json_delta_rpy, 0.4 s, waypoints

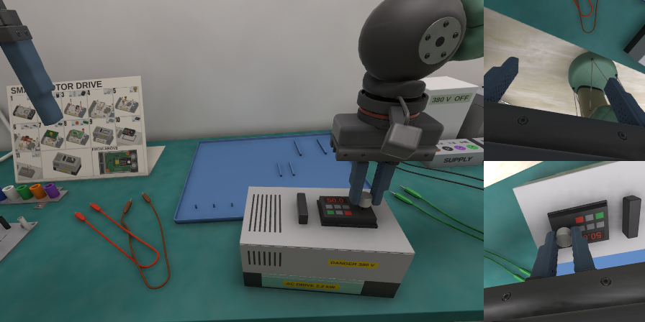R 520 20 1009, 0 0 -100, 28 96 0, 18. L 532 446 1183, 0 0 -100, 0 -100 0, 110. Camera 278 228 1251, 84 -10 -53, -16 -98 -7

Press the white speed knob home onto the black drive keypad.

{"right": {"position": {"x": -0.4, "y": 0.1, "z": -10.8}, "grip": 0.00}, "left": {"position": {"x": 0.2, "y": -0.1, "z": 0.0}}}
